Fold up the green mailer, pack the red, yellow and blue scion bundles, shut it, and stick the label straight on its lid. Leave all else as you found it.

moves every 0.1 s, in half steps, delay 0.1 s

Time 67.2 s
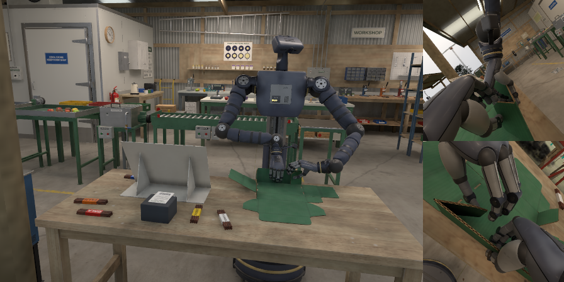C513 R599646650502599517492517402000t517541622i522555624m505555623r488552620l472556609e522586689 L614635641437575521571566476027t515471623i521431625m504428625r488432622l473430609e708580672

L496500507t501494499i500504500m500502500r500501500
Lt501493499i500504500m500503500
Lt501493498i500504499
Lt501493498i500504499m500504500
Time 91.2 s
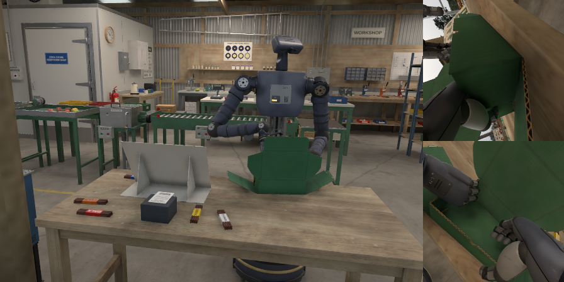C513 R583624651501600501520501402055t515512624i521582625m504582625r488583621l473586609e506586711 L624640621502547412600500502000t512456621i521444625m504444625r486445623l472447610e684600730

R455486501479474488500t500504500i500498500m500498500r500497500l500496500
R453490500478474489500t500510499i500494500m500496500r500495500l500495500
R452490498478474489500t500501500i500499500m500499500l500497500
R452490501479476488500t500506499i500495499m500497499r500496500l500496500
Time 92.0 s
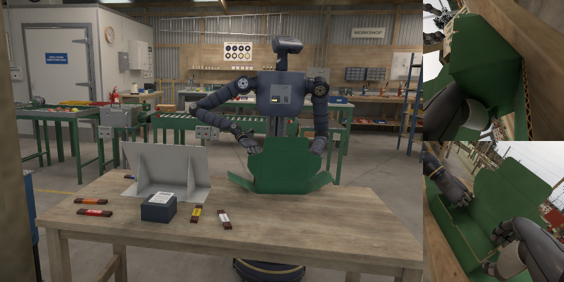C513 R564618652521594474550467420040t515521624i521575625m504577625r488574621l472576609e481561729 L624640621502547412600500502000t512456621i521444625m504444625r486445623l472447610e684600730

R453490497478474486500t500501500i500496500r500497500l500497500
R454492498481474489500m500496500
R473496498488484493500t500501500m499500500
Rt500509498i500496499m500499499
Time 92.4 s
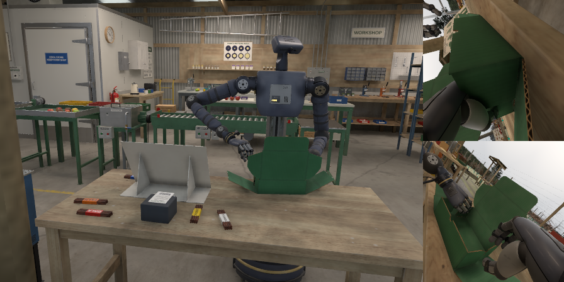C513 R554616652535587465561450438032t515524624i521570625m504572625r488571621l472573609e477549736 L624640621502547412600500502000t512456621i521444625m504444625r486445623l472447610e684599730

Rt500502500i500499500m500499500
Rt500508499i500495500m500496500
Rt500497501i500501500m500501500
Rt500495501i500502500m500499500
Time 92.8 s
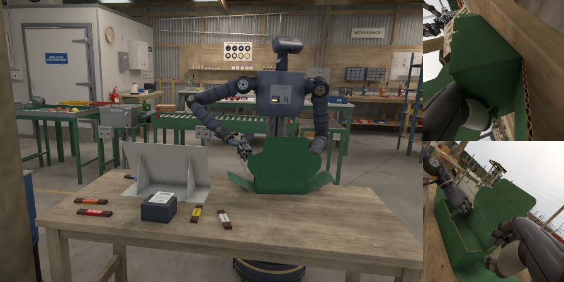C513 R554616652535587465561450438023t515530623i521567625m504570625r488571621l472573609e477550736 L624640621502547412600500502000t512456621i521444625m504444625r486445623l472447610e684600730

R502502494
R504502493
hold
hold
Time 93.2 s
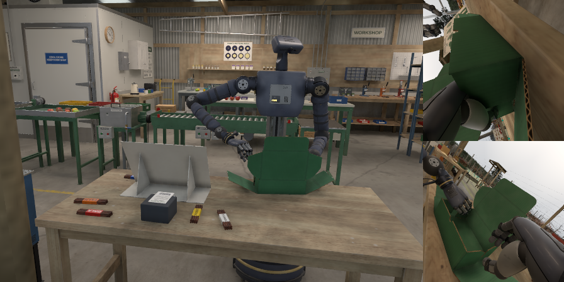C513 R555616652535587465561450438030t515524624i521570625m504570625r488571621l472573609e477550736 L624640621502547412600500502000t512456621i521444625m504444625r486445623l472447610e684600730

hold
R460518482492490491500t500502500r500499500l500499500
R419534469486482480500t500508499i500497500m500499500r500497500l500497500
R399542465482480475500t500503500i500499500e515536492
R399540465482480475500t501511497i500495499m500497499r500497500l500497500
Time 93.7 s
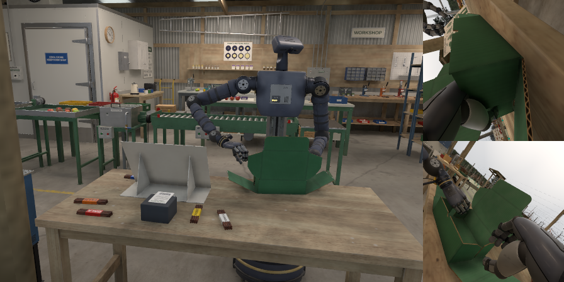C513 R546619649544582462561442445028t515527624i521569625m504569625r488570621l472572609e477551736 L624640621502547412600500502000t512456621i521444625m504444625r486445623l472447610e684600730

R409538468484480476500t500499500i500500501m500500501r500499500
R418536467484480479500t500507499i500496500m500498500r500499500
R431538473487484481500t499495502i500500501m500498501
R444540476490488487500t500502500i500497499m500498500
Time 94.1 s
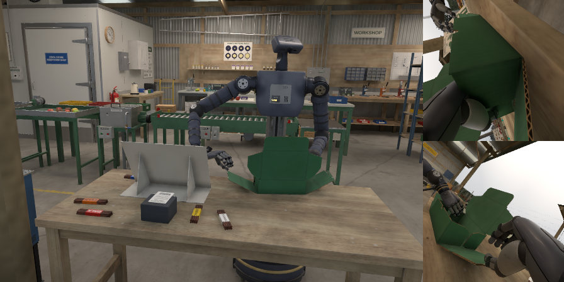C513 R526627643563566460555425463020t516532623i521566625m504568625r488567621l472569609e483564728 L624640621502547412600500502000t512456621i521444625m504444625r486445623l472447610e684599730

R460544479492490488500t500495501i500501500
R486554486495492493500
R513560490t500495501
R539540494i500501500
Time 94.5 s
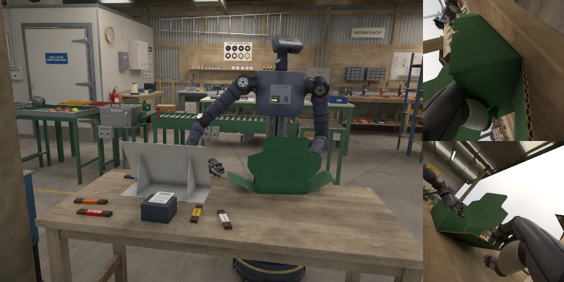C513 R518637640572557461550418473022t515529624i521566625m504566625r488567621l472569609e498578709 L624640621502547412600500502000t512456621i521444625m504444625r486445623l472447610e684599730

R556514495t500496500i500503500m500503500r500503500l500503500
R548492493500496500500
R535480490500492500500t500496500i500505500m500505500r500504500l500504500
R524474487500490500500t500497500r500503500l500503500
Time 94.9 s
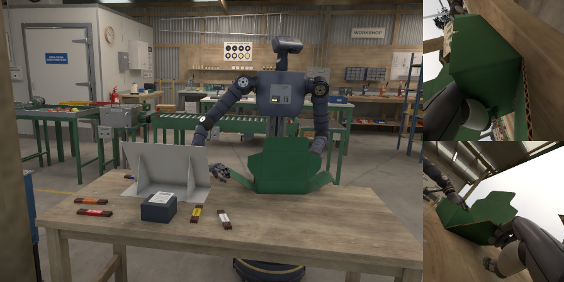C513 R527640640573557462551418474028t515525624i521568625m504568625r488569621l472571609e498579712 L624640621502547412600500502000t512456621i521444625m504444625r486445623l472447610e684599730

R521472484500488500500t500496500i500505500m500505500r500504500l500504500
R524470481501486498500t500496500m500505500r500504500l500504500
R530470480501486498500t500495500i500504500m500506500r500504500l500504500
R532470480498486499500t500496500i500503500m500506500r500504500l500504500
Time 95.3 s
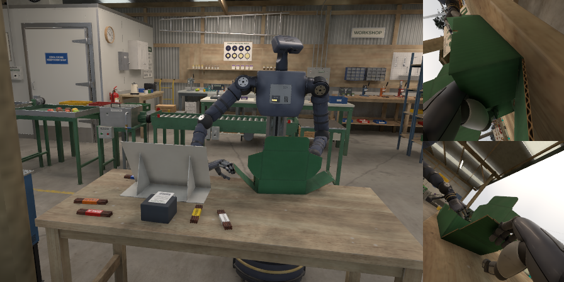C513 R532634637576557469553418478037t515521624i521573625m504573625r488574621l472576609e496576710 L624640621502547412600500502000t512456621i521444625m504444625r486445623l472447610e684599730

R534472482500486500500t500496500i500504500m500506500r500504500l500504500
R542474478501484498500t500496500i500504500m500506500r500504500l500504500
R548478477501482498500t500495500i500504500m500507500r500504500l500504500
R552482476500482497500t500495500i500504500m500507500r500504500l500504500
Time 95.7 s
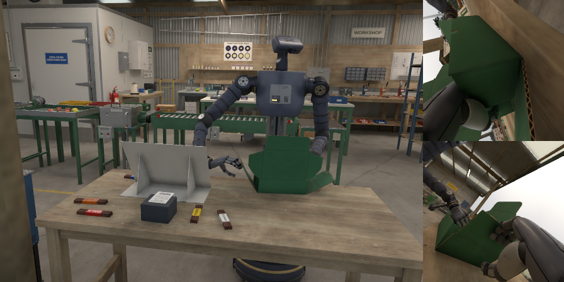C513 R540627634579556477554417484048t515516624i521578625m504580625r488579621l472581609e496575706 L624640621502547412600500502000t512457621i521444625m504444625r486446623l472447610e684599730

R556484474500482497500t500495500i500504500m500506500r500504500l500504500
R560492472500480500500t500496500i500505500m499506500r500505500l500504500
R564500473500480500500t500495500i500506500m499506500r500505500l500504500
R564506473502478504500i500506500m500501500
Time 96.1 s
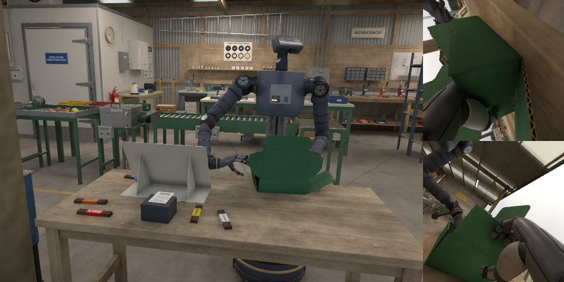C513 R553624629583555490555417494061t515510624i521583625m504589625r488585621l472587609e503576694 L624640621502547412600500502000t512457621i521444625m504445625r486446623l472447610e685599730

R559510477501478511500t500498500m500498500
R548514480500482518500i500503500m500496500
R540518487501488527500t500502500i500499500m500496500r500498500l501499500
R532516490500494534500t501505500i500496500m500501501
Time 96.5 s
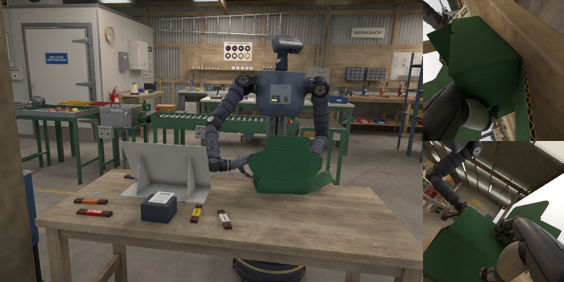C513 R564625626579561502561421501065t515507624i521588625m504586625r488587621l472589609e509575686 L624640621502547412600500502000t512457621i521444625m504445625r486446623l472447610e684599730

R521514494497498537500t501511500i500493500m500500501r500497500l500498500
R514514496497500537500t501520498i500489500m500497500l500498500
R513516498497500537500t501517498i500490500m500495500r500497500l500497500
R513518498495500537500t500508499i500495500m500496500r500494500l500494500
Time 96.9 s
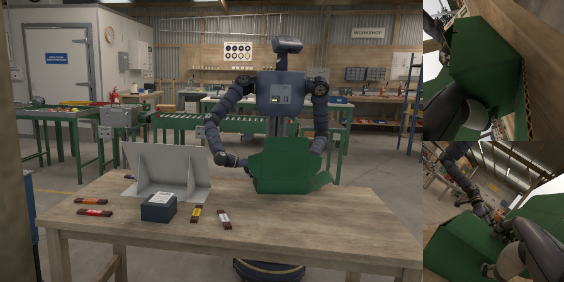C513 R568629625561579503579439504053t515516624i521581625m504585625r488584621l473586609e504570686 L624640621502547412600500502000t512457621i521444625m504444625r486446623l472447610e684599730

R513520498489500535500t500503500m500498500r500492500l500493500
R513524498481498531500t500501500
R510526498477498528500
R508526499475498526500t500505500i500497500m500497500r500497500l500496500
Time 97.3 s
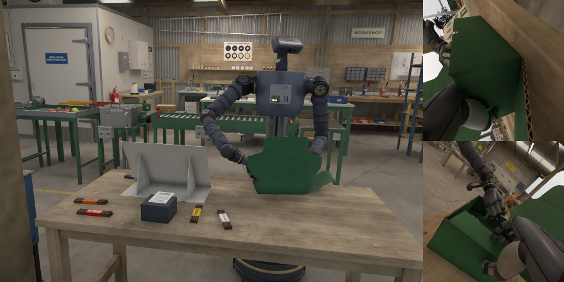C513 R568633625538593496592463508045t516519624i521577625m504581625r488577621l473579609e499565686 L624640621502547412600500502000t512457621i521444625m504444625r486446623l472447610e684599730

R504526501474500528500
R503530500474500528500i500497500m500497500r500497500
R502532501474502528500t500506499i500496500m500497500r500497500l500498500
R502534501475502526500l500498500
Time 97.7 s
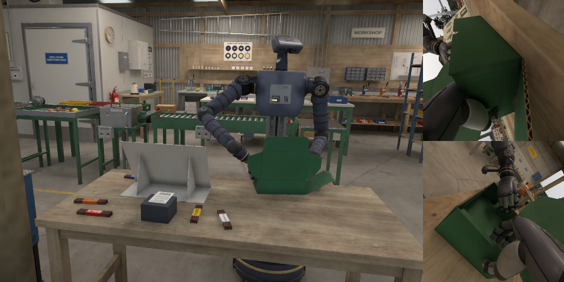C513 R568638625516596475598487514040t516521624i521576625m504578625r488573621l473575609e495561687 L624640621502547412600500502000t512457621i521444625m504444625r486446623l472447610e684599730

R500532503476502522500t500505499i500495500m500498500r500498500l500498500
R499526502484502516500t500506499i500495499m500498500r500498500l500498500
R497520500492502509500t500508499i500495499m500497500l500498500
R494516500496502505500t501508499i500495500m500497500r500498500l500498500
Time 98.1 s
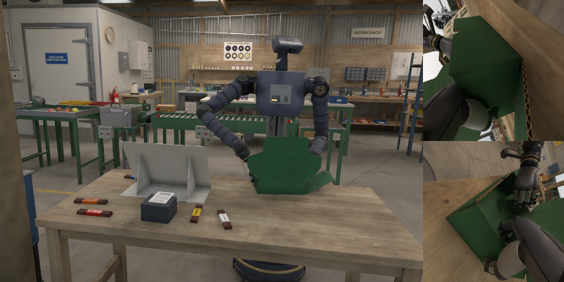C513 R568643625503592462599502513034t515524623i521572625m504575625r488571621l473573609e494559687 L624640621502547412600500502000t512457621i521444625m504444625r486446623l472447610e684599730

R494514500497502503500t501509499i500495500m500497500l500498500e498496499
Rt502510498i500494499m500497499r500498500l500497500
Rt502510498i500492499m500496500r500497500l500497500
Rt502511497i500491498m500496499l500497500
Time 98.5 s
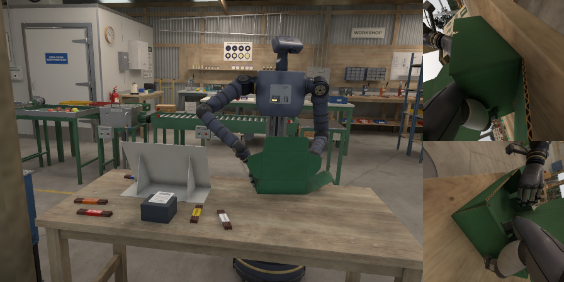C513 R567644626500591459599505512027t515529623i521570625m504571625r488568621l472570609e494558686 L624640621502547412600500502000t512457621i521444625m504444625r486446623l472447610e684599730

Rt502512497i500490498r500498500
Rt502514496i500489497m500498499r500498500l500498500
R497508497504498498500t502515496i500489498m500498500
R496506499504496495500t502516496i500488498
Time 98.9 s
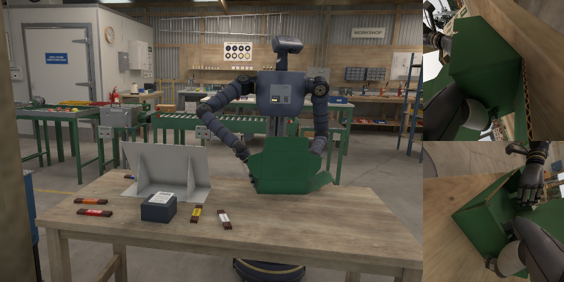C513 R567644626501591459599505512024t515530623i521569625m504567624r488565621l472567609e494558687 L624640621502547412600500502000t512457621i521444625m504444625r486446623l472447610e684599730

R494506498504494493500t502517495i500487497m500498500
R494506498502494491500t502518494i500485496m500496499r500499500l500499500
R494506498502496491500t502518494i500483496m500495499r500498500l500498500
R494504498503496490500t502519493i500482495
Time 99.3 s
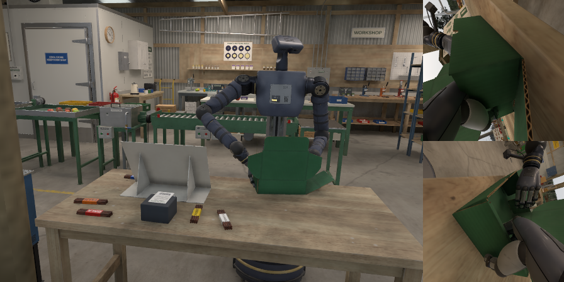C513 R566644626507591460599499515022t515532623i521570626m504567624r488564621l472566609e494561690 L624640621502547412600500502000t512457621i521444625m504444625r486446623l472447610e684599730

R493504499503494490500t502519493m500494498
R493504499502496491500t502520493i499481495m500493498
R496502499502496494500t503520493i499481494r500499500l500499500
R497502497504496495500t503520493i499481495m501494498r500499500
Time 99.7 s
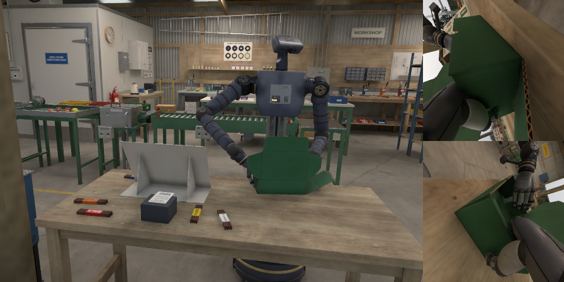C513 R565644626515591461598492518015t515536622i521567625m504564624r488563621l472564609e494563692 L624640621502547412600500502000t512457621i521444625m504444625r486446623l472447610e684599730

R500502497503498497500t504520492i500482494m501494497r500498500l500498500
Rt504520492i500482494m500494498r500498500l500498500
Rt505521491m500494498r500497500l500498500
Rt505521491i499486495l500498500
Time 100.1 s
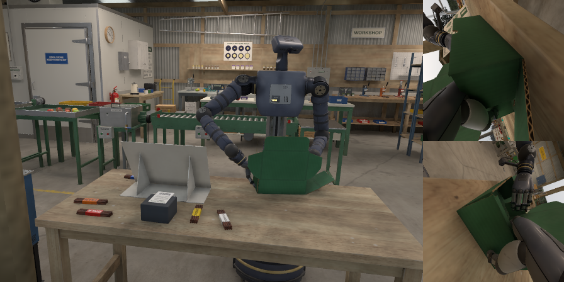C513 R564644626516591462598490519004t514540621i521560624m504559622r488560621l472562609e494564693 L624640621502547412600500502000t512457621i521444625m504444625r486446623l472447610e684599730

Rt505522490i499485495m500495499r500498500l500498500
Rt505523489i499484494r500498500l500498500
Rt505522490l500498500 Lt504489496i500508497m500504498r501504498
Rt505519493i498486495 Lt501497499i500502499m500501499r500501500
Rt504517494i498487496m500496499 Lt500501500i500499500m500499500r500499500l500499500
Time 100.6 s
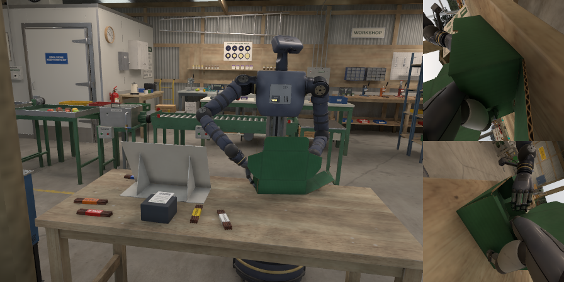C513 R564644626516591462598490519004t515540622i522560625m504558623r488558622l472559609e494564693 L624640621502547412600500502000t512457621i521444625m504444625r486445623l472447610e684599730

R507502498497500500500t504516494i498488496m500497499 Lt500502500i500498500m500498500r500498500l500497500
R507504498492500501500t504515494i499489496 Lt501500500i500499500m500499500r500499500l500499500
R507508501487498500500t504514494 Lt500501500i500498500m500498500r500498500l500498500
R507510501483498499500t504514495i500490496m500498499 Lt500505500i500494500m500494500r500494499l500494500
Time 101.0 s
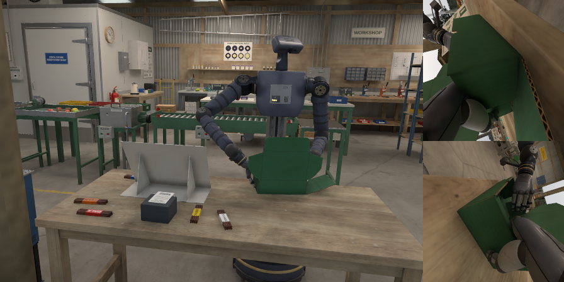C513 R564644626516589458598491519004t514539623i520559625m504558624r488557622l472559609e493564693 L624641621502548413600500503002t512459622i521442625m504443625r486444623l472445610e683599730

R506512500484500500500t505514495 L499514504490504499500t502511501i500493500m500493500r501489499l500490500
R504516498486500501500t505514495i500491497 L499506510496504499500t503512502i500495500r501492499l499490500
R504520498486500501500 L499484526506504500500t503514502i500496500m500496500r501494500l500491500
R501524498486498498500t501514495i499492497m501500500 L499462538516504503500t503512502i500496500m500496501r500496500l500493500e490494536
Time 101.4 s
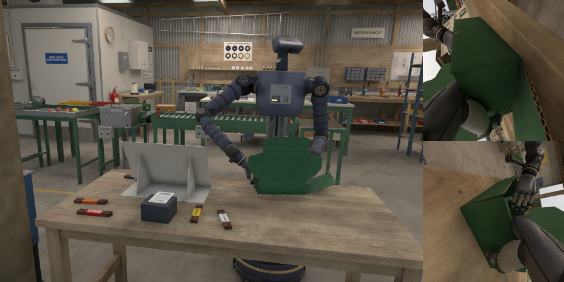C513 R565644625516584448598493519004t517539623i521559625m504558623r488557622l472559609e493566697 L624640624501553415600499501023t515473624i521435625m504435625r487433622l472433610e682599733

R497528500487498500500 L503450537522502505500t501507501e491494532
R496530499489498501500 L509454533526500506500t500499500i500498500m500497500e506494515
R497530500r500497499 L514460520528500510500i500499500e531494495
R499528502 L520466507530500517500e540496481
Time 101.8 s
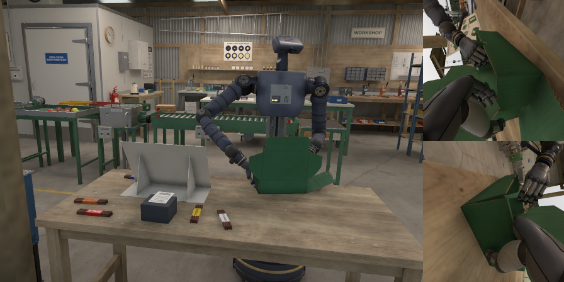C513 R565644625517583446598493520004t516540622i521560625m505559624r488558622l472559609e493567698 L626631632498566425600503500031t516478624i521432625m504432625r487431622l472429610e681598737

R500520503494498500500 L525470498528498523500e538498477
R502512507497500500500 L527472496528498526500l500499500
R503508515497504500500 L528474495526498528500
R501504527497512500500 L528472495526498528500
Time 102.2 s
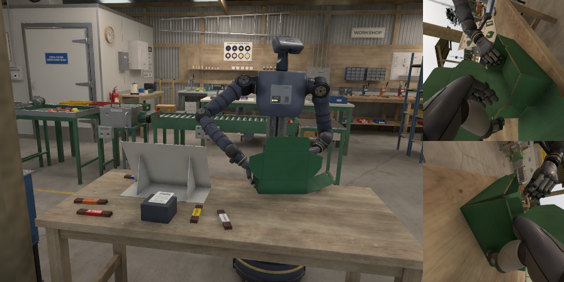C513 R565645626515584448598494518005t515540622i520560625m505560624r487558622l472559609e492565697 L632624633484580442597522504030t515476624i521431625m504431625r487430622l472428610e692597731

R499504538496520502500 L528474498525498526500
R499504541496524499500 L528476498525498526500i500499500
R500504531497516497500t502513495i500490497m500497499l500499500 L529476496526496525500
R500504516 L531476495528496526500
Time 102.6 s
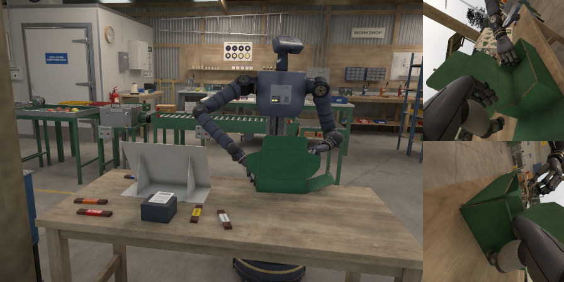C513 R564644633507584446600494504005t515540622i521560625m505560624r487558622l472559610e488559698 L637618633469585458591539512030t515476624i521431625m504431625r487430622l472428610e697596727

R500504506497502500500 L529478496526498528500
L531478497526498528500m500499500r501499500
L531476497526498528500
L528478498523498525500
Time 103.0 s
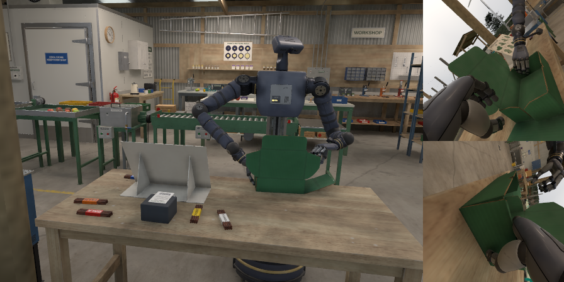C513 R565644633507584445600494503005t516540622i521560625m505560624r487558622l472559610e488558698 L643613633454585473582552522031t515476624i521430625m504430625r487430622l472428610e700595724

L517488499516498516500
hold
hold
hold
hold
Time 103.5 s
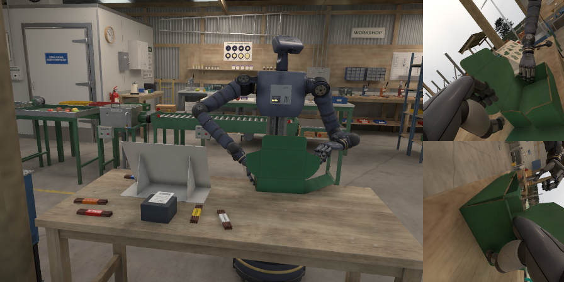C513 R565644633507584445600494503005t516540622i521560625m505559624r487558622l472559610e488558698 L645611633446582481577557528031t515476624i521430625m504430625r488430622l472428610e701595722

hold
L499502502
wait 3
L540526505495498512500t500498500i500501500r500501500l500501500
L578554510492498522500t500492498i500504499m500502499r500503500l500502500
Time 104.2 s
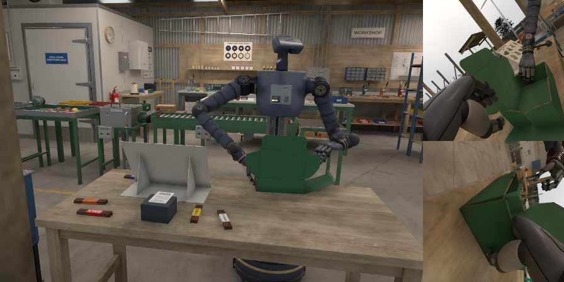C513 R565644633507584445600493503005t516540622i521560625m505560624r487558622l472559610e488558698 L648613633444580479575560528030t515476624i521430625m504430625r488430622l472428610e701595724

L593566513490496528500t500497500i500502500m500501500e484504516
L592564512488496527500t500490498i500506499m500503500r500503500l500502500e484508497
L585564511489496525500t500502501i500499501m500499501e494506479
L576566509491498524500t500493498i500504499m500502499e501506464
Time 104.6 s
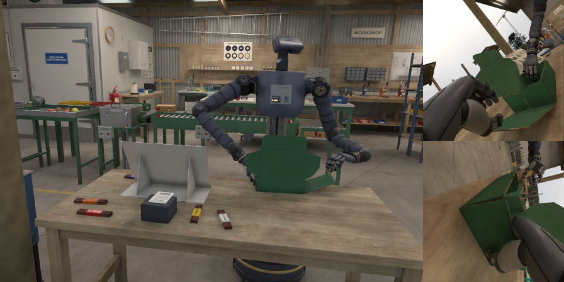C513 R565644633507584445600494503005t516540622i521560625m505559624r487558622l472559610e488558698 L665625635431567473562574525020t515468623i521435625m504432625r488433622l472431610e699595726

L550568508494498516500t499504501i500499500m500502500e498506459
L520566504496500507500t500499500i500502500m500501500e494508464
L489556504t500505502i500498501m500501501e487508476
L468540504500500500500t500505501i500497500m500499500r500498500l500499500
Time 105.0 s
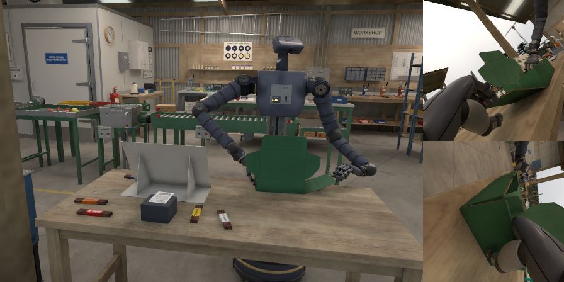C513 R565644633507584445600494503005t516540622i521560625m505559624r487558622l472558610e487558698 L672640636424557469553582522020t515469624i521435625m504433625r488434622l472431610e697598717

L453516503500502500500i500497500
L449496501t500505500i500496500m500497500r500496500l500497500
L460480498501506498500
L474472494500510500500t500504500i500496500m500496500r500496500l500496500
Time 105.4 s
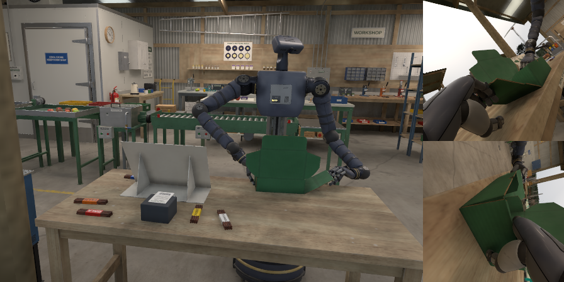C513 R565644633507584445600494503005t516540622i521560625m505559624r487558622l472558610e488558698 L663641637424557470553582521029t515475624i521431625m504431625r488431622l472429610e693599718

L481468489500512500500t500504500i500496500m500496500r500497500l500496500
L479468488500514503500t500504500i500496500m500496500r500497500l500496500
L473468488500514503500t500504500i500496500m500495500r500496500l500496500
Ri499490496l501499499 L469468487499514502500t500504500i500497500m500495500l500497500
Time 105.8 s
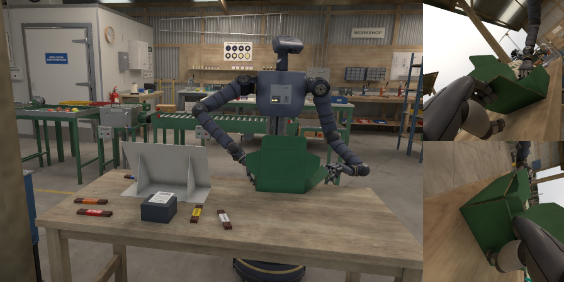C513 R565644633507584445600494503005t516540622i521560625m505559624r487558622l472558610e488558698 L659634635421557478554582516038t515479624i521427625m504427625r488427622l472424610e694598717

L465470489500514500500t500504500i500496500m500493500r500496500l500496499
L462470486500516500500t500504500m500494500r500496500l500496499e491504477
L455474485499516502500t500505500i500496500m500493500r500495500l500495500
L450478484500516503500i500496500m500494500
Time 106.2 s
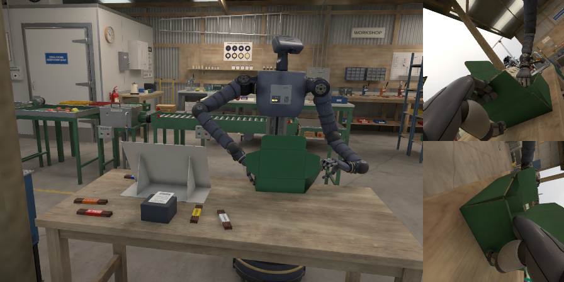C513 R565644633507584445600493503005t516540623i520559625m505559624r487558622l473558609e487558698 L649627632418556488556583508050t515485624i521422625m504419625r488421622l472418609e693599710

Rt502514495r501496499l500501500 L445482485502518501500t500505500i500495500m500493500r500496500l500496500
L440488484499520502500i500496500m500494500r500496500
L436492483499520502500t500505500i500494500m500497500r500495500l501498500
L435496481500520500500i500493500m500500501l500496500
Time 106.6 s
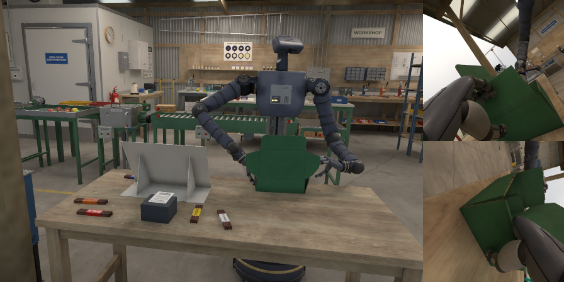C513 R565644633507583445600493503005t516540623i520559625m505559624r488557622l473559609e487558698 L638624630417555498555583501059t515489624i521418625m504412625r488416622l472415609e691600704

L439506482500520494500t500504500i500493500m500501500r500497499l501498500
L446514486499522486500t501501500i499496500m500502500r500500499l500499500
L458516491498516477500e487496468
L469514497497506469500i500499500r500502500l500501500e495498490
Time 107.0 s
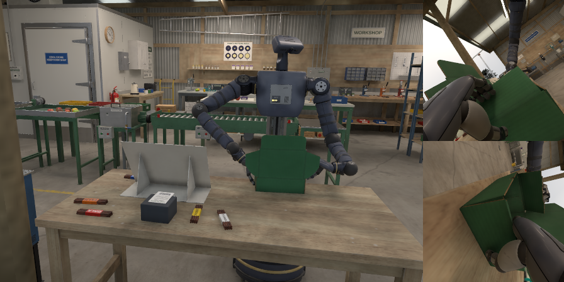C513 R565644633507584445600493503005t516540623i520559625m505559624r488557622l473559609e487558698 L625626627423563511562578491065t515493624i521411625m504415625r488414621l473412609e685599691

L477512502496502465500t500494500i500504500m500500501
L483512501495500462500t500487499i500508500m500502500r500502500l500502500
L489512501495500462500t501477498i500513500m500506500
L489514501494500464500t501476496i500514499m500509499r500503500l500503500
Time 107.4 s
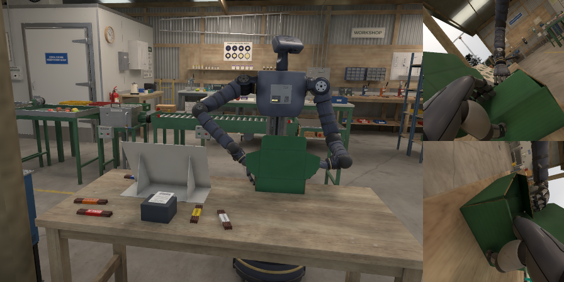C513 R564644633507583445600494503005t516540623i520559625m505559624r488557622l473559609e488558698 L622629627440580510579560488054t515485624i521417625m504416625r488416621l473414609e687598691

L489516501489500467500t501490499i500505500m500506500r500506500l500506500
R503504500498500499500 L489520501482502469500t500495499i500503500m500504500r500509500l499506500
R503504500 L489522504476502472500t500499500i500501500m500501500r500506500l500505500
L492526504474502475500t499503501m500501500r500502500l500502500
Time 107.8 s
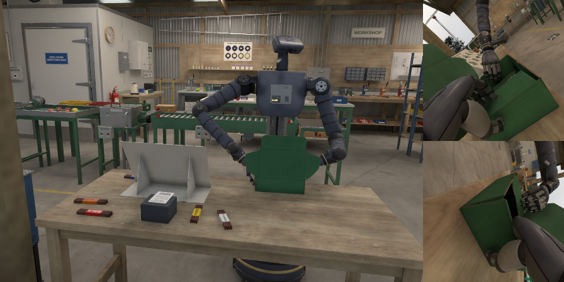C513 R564644633507584445600494502005t516539623i520559625m505559624r488557622l473559609e487558698 L622633627462593500591537482039t516478623i521424625m504423625r488423621l472420609e690597691

Ri500491497 L495526503472502477500t499504501i500499500e502506523
L497528503472500477500m500503500r500501500l500502500
Rt502515494 L499526504472500477500t500493499i500504500m500501500r500504500l500505500
Rr500496498 L503528505472498477500l500504500
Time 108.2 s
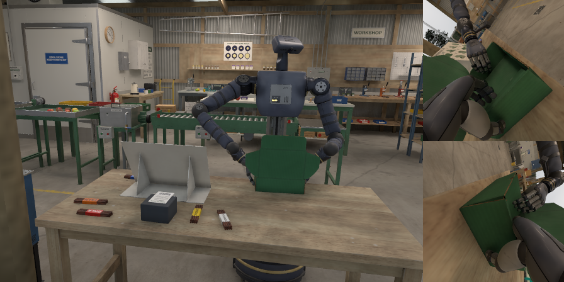C513 R564644633507583445600493502005t516539623i521559625m505559624r488557622l473559609e487558698 L621637627478596481596517476043t515482624i521422625m504425625r488424621l473423609e691598695

L503530505474498478500r500503500l500503500
L503530505477498481500t501495500i500504500m500501500r500502500l500502500
L505524504483498486500t501495500i500505500m500502500r500502500l500502500
L506516502491498492500t501494499i500506499m500503500r500502500l500502500
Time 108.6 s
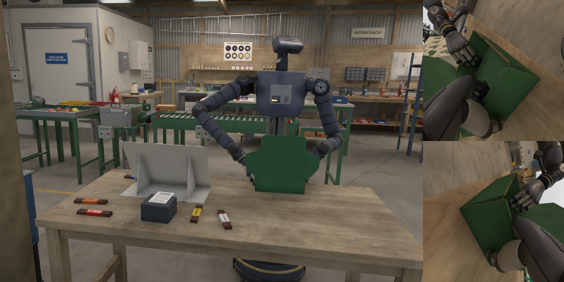C513 R564644633507584445600493502004t516540623i521559625m505559624r487557622l473559609e487558698 L622643628493593463597498476034t515475624i520426625m504425625r488429621l472427609e692599700

L506512502t500493499i500507499m500504500r500503500l500503500
L506510502498500499500t500493499i500507499m500504500r500503500
L504508501498500499500t500492498l500502500
Lt501491498i501509499m500503500r500502500l500502500
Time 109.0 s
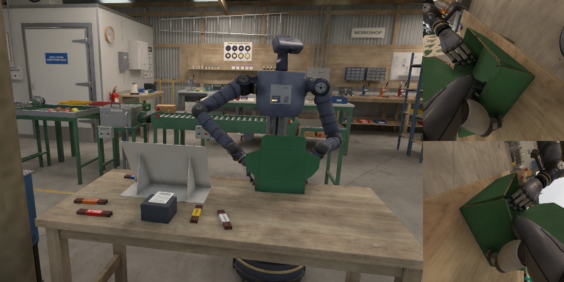C513 R564644633507584445600493502004t516540623i521559625m505559624r487557622l473559609e487558698 L623644628495591459597495477026t515471623i520429625m504430625r488432621l472430609e693599703

Lt501490497i501510498m500503499r500502500l500502500
Lt501489497i501511498m500503499l500502500
Lt501488497i500512498
L504506501502502501500t502487496
L507506501503504505500t502485496i500513498m500503500
